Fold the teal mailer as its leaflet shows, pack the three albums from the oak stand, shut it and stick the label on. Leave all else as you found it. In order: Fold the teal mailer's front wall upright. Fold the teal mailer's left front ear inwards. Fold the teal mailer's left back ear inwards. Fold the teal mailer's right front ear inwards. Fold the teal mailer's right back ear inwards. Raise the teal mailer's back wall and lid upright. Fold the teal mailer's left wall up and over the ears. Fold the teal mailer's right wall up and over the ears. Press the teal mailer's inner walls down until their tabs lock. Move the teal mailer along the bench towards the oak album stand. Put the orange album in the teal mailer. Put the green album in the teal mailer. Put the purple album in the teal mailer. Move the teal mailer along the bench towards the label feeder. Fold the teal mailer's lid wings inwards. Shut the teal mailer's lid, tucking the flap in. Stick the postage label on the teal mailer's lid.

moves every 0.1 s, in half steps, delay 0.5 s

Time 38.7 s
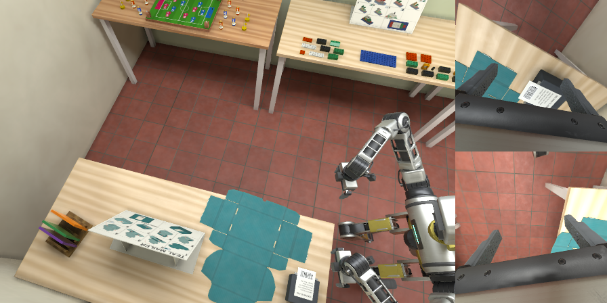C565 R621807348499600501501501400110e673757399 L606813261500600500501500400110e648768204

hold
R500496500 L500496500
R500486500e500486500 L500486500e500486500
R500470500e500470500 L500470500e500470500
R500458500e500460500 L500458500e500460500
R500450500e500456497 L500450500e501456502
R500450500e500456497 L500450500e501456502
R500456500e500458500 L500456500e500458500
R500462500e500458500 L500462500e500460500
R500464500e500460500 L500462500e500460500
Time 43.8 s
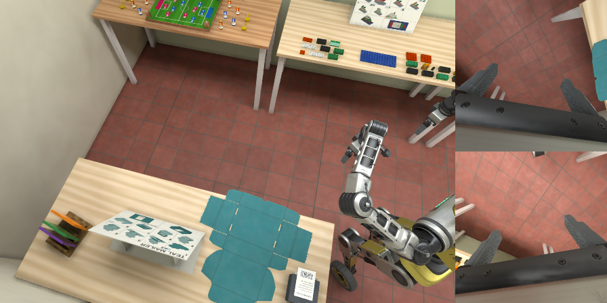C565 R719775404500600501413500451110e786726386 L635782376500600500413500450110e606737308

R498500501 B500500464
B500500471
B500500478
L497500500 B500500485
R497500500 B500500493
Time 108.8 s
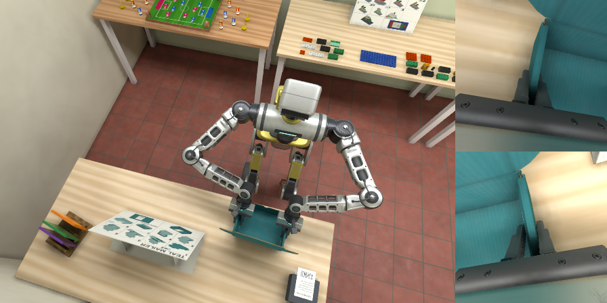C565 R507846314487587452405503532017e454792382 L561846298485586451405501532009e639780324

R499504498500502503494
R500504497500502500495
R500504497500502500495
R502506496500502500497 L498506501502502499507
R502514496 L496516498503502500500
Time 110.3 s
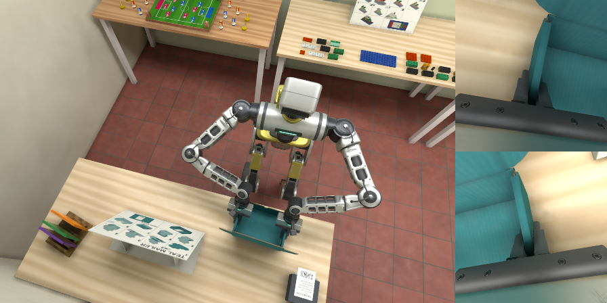C565 R506848315484587453405500532010e456793380 L561848297485588454405501531010e638781324

R499528493493502503512 L491530486493502503520
R498508494 L495510484
R498490494 L496494483
R497488493e499492498 L497492484
hold
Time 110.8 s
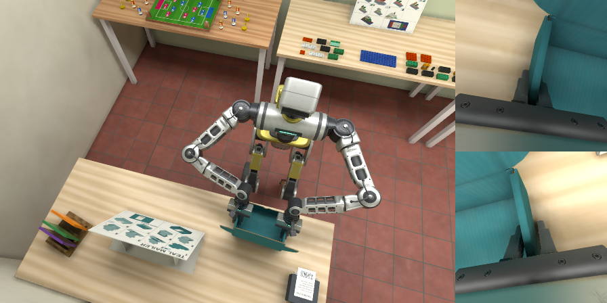C565 R506849315486588455405501532026e455793381 L561849298485589456405500532026e638781324

hold
hold
R500500500
hold
R501500502
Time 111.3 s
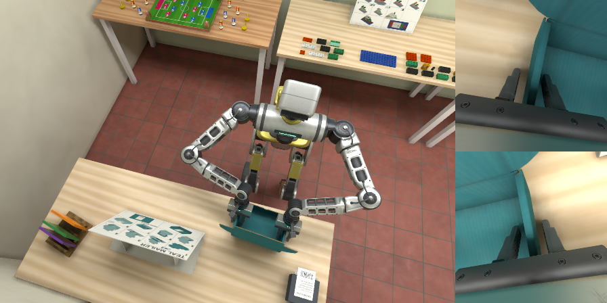C565 R506848314485588454405501532038e455792380 L560848296484588455406500533038e638781324

hold
hold
R500502500
L500500500
hold
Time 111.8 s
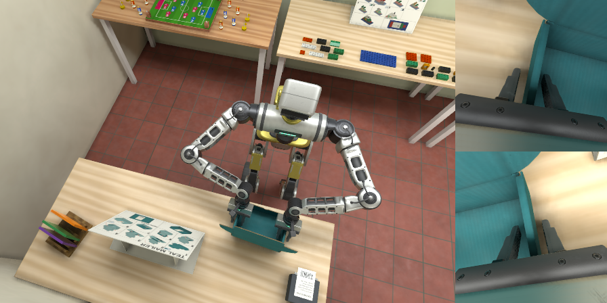C565 R506847314484587453405501533038e455792380 L560848296484587453405500533038e638781324

R499500498500500500478 L499500496500500500478
R495498494 L494498489
R494496492 L494496489
L496498495
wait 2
R500502500500500500484 L500502500500502500484
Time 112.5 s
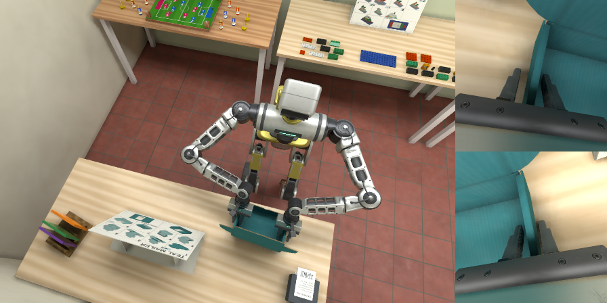C565 R506847314484587452405500533016e455792380 L559847295484587453405500533016e638781324

hold
hold
hold
R507498505499502498500 L497498503501502502500
R513492516499508498500 L500490503501508502500
R520482528500514500500 L501480504501514502500
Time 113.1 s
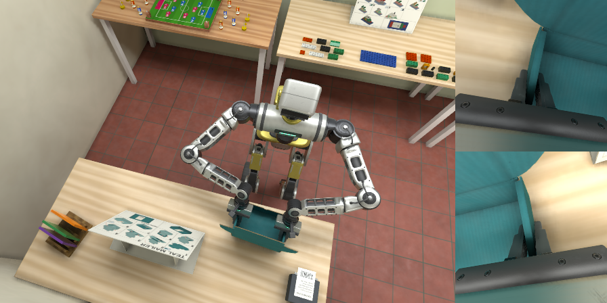C565 R505846313484586453406500533009e455791380 L559847294484587453406501533009e638780324

R524472540500520500500 L501474504500520500500e520474502
R528468547500524500500 L499468506501524502500
R530466550500524500500 L501466507501526502500
R532466549500524500500e523496474 L499466508501526502500
R532468549500524500500e525482467 L498466510500524500500
R530474543500520500500e524472465 L498474510500522500500
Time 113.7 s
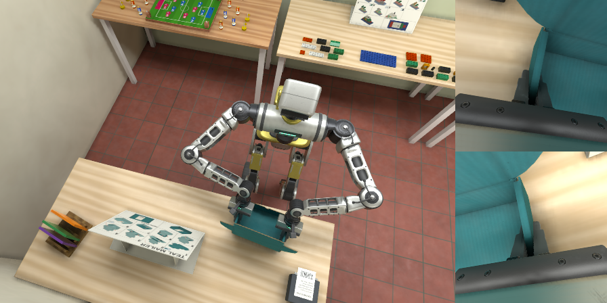C565 R507845317481587454408500539009e456792380 L560845294481587454408501538009e640779325

R525486534500516500500e517474471 L496486508501518502500
R516494520500510500500e516482479 L497494505501512502500
R508498509e504490492
hold
hold
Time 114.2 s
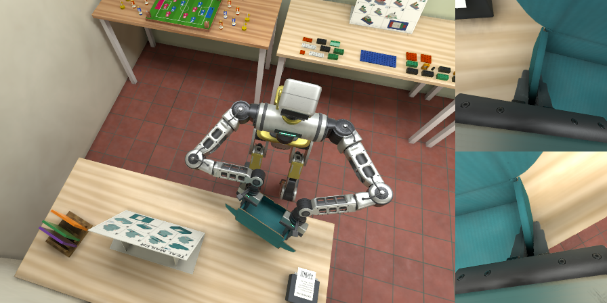C565 R514836330470587460420500559009e461791373 L560836296471587460419501559009e646772326

hold
B500500501
B500500506
B500500512
B500500519
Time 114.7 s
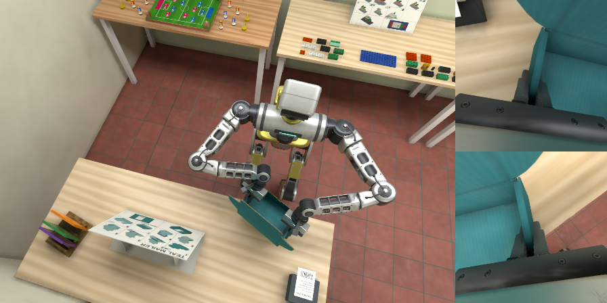C565 R517834335467587462425500566009e464787369 L560835297468587463425500566009e648771327

B500500525
L500500500 B500500531
R504500499 B500500537
B500500543
B500500549
B500500554
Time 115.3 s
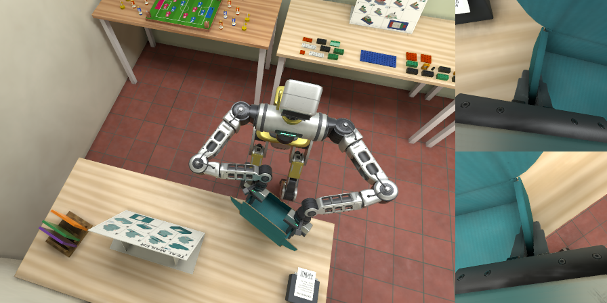C565 R520834333468587461423500564009e466787365 L564835297469587462423500563009e651771330

B500500559
B500500563
B500500567
L498498501 B500500571
L498498501500498500500 B500500575
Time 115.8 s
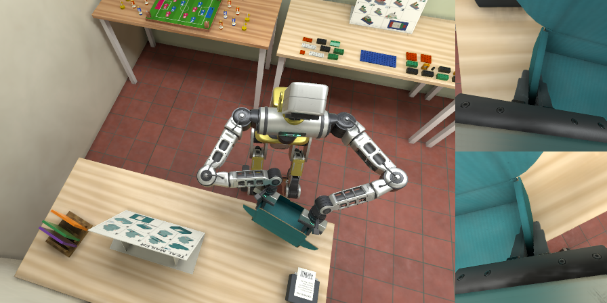C565 R534834327475587457414500552009e476787350 L583835297475587457414500551009e664771343

R503498500 B500500577
L500500500 B500500579
R503500500 B500500581
R503500500 B500500583
B500500584
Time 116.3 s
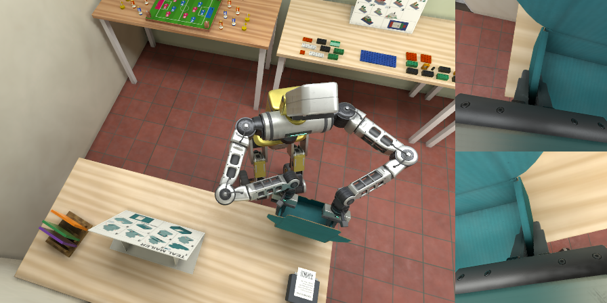C565 R558834321486587452404500529009e496787330 L613835304486587453404500529009e681771368

B500500584
B500500584
B500500584
B500500583
B500500581
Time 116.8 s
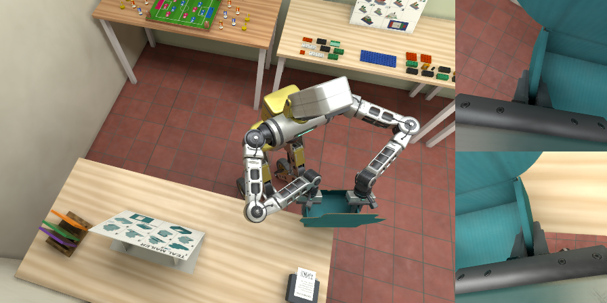C565 R589834322501587450400500499009e528787312 L647835323501587451400500498009e692771405

B500500579
B500500576
B500500573
B500500570
B500500566
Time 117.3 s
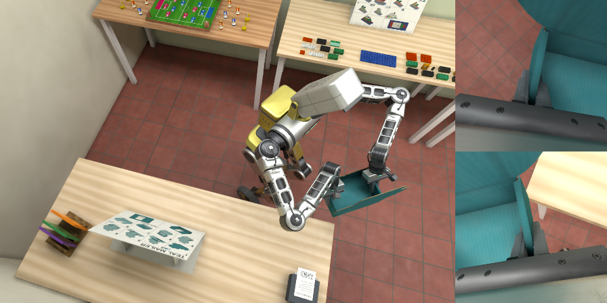C565 R623834336518587453407500464009e572787304 L676835356518587454407500464009e689771452

B500500562
L497498497 B500500557
R500500500 B500500552
B500500546
B500500541
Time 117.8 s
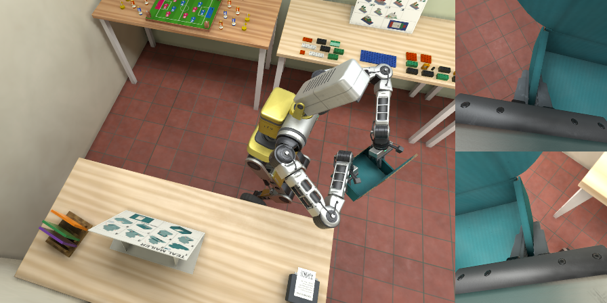C565 R643834352529587460419500442009e598787308 L689835386529587460419500441009e679771478

B500500536
L499500496 B500500530
B500500523
R500500500 B500500516
B500500510
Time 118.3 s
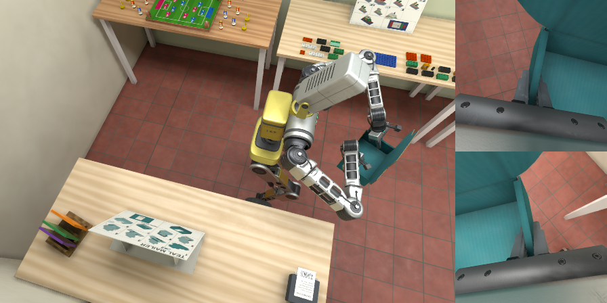C565 R657834370538587467434500425009e625787318 L694835413538587468435500424009e663771502

hold
B497500501
B492500500
R498498501 L497498497 B485500500
B479500500
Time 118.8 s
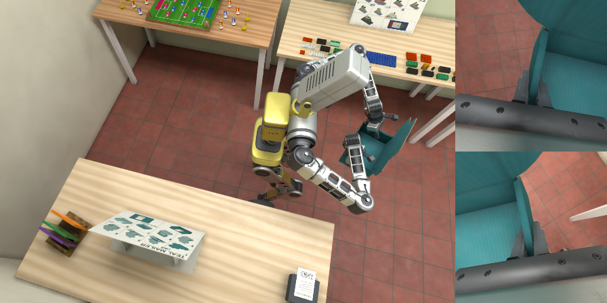C565 R661834378541587471441500419009e632787322 L695835424540587471441500419009e657771509

B473500500
B468500500
B462500501
B457500501
B453500500
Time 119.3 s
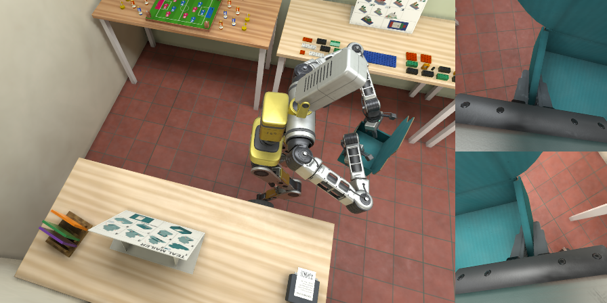C565 R658834379541587471442500419009e630787323 L692835426540587472442500418009e653771510

B449500500
B444500501
B440500501
B437500500
B435500500
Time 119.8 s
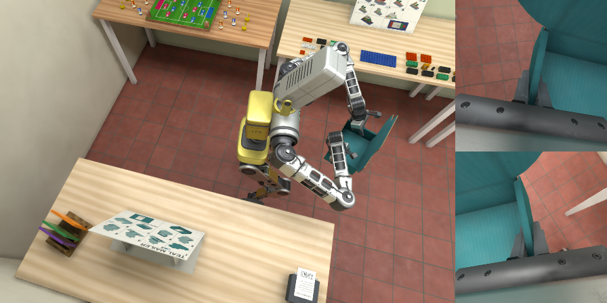C565 R640834382541587471442500419009e611787326 L673835429540587472442500418009e634771513

B432500501
B430500501
B428500500
B427500500
B427500501
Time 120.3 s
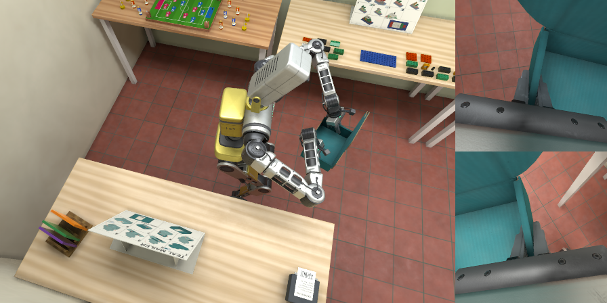C565 R609834387541587471442500419009e581787331 L642835433541587472442500418009e603771517

B427500501
B428500501
B429500500
B431500500
B432500501
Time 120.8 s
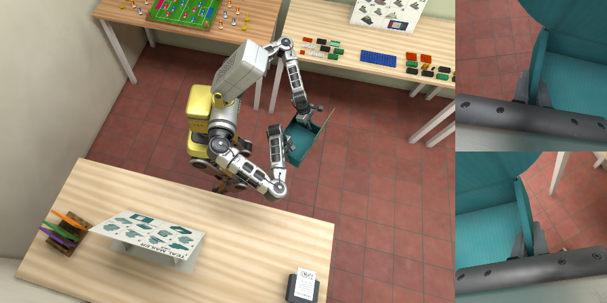C565 R566834393541587471442500419009e535787338 L600835440541587472443500418009e557771524

B435500501
B438500500
B441500500
B445500501
B449500501
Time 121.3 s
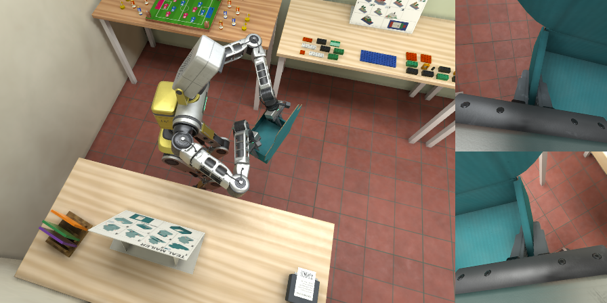C565 R528834399541587471442500418009e496787343 L561835446541587472443500418009e518771530

B454500500
B459500500
B464500500
B470500500
B475500500
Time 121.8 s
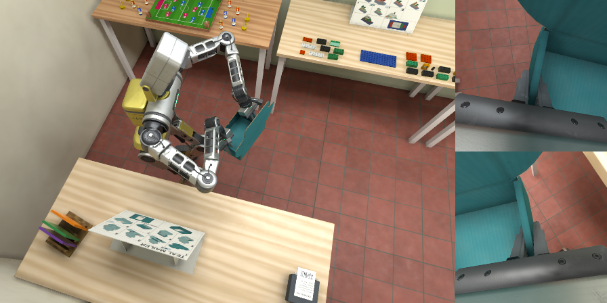C565 R496834403541587471442500418009e465787348 L529835451541587472443500418009e487771535

B481500500
B487500500
B493500500
L500500497498500501500 B498500499
B500500493
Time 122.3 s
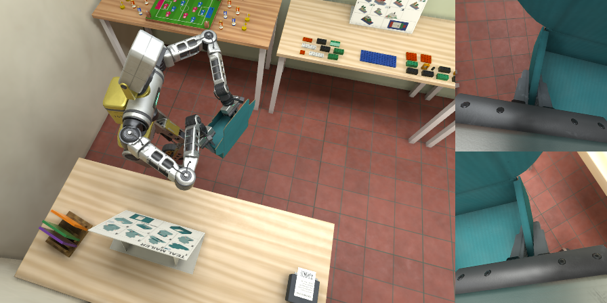C565 R476834406541587471442500418009e447787350 L509835453541587472443500418009e468771537

B500500483
B500500473
B500500465
R500500500 L499500496 B500500457
B499500448
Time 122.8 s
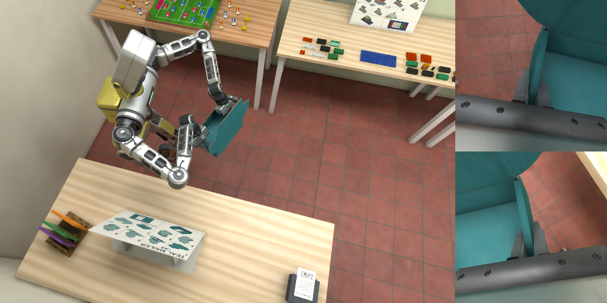C565 R471834407541587471442500418009e442787350 L504835454541587472443500418009e465771537

B499500441
L497500497500500500500 B500500435
B500500430
B500500426
R498498501 B500500423
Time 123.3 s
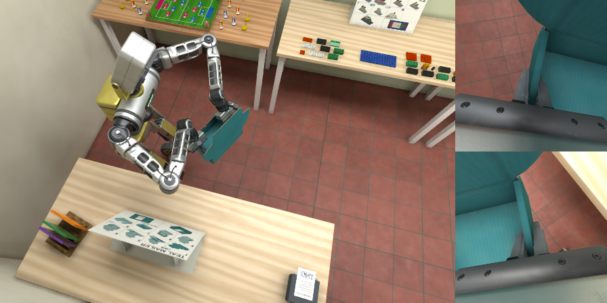C565 R466834397538587467434500425009e432787344 L504835440537587467434500425009e474771528

B500500421
B500500419
R501500502 L499498498 B500500419
B500500421
L499500498 B500500424
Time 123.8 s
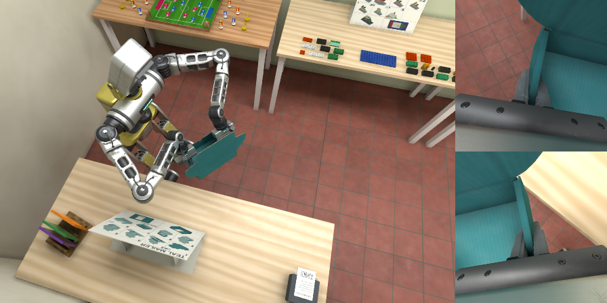C565 R450834377528587459417500444009e404787334 L497835409528587459417500444009e490771501

B500500427
B500500431
B500500436
B500500443
B500500451
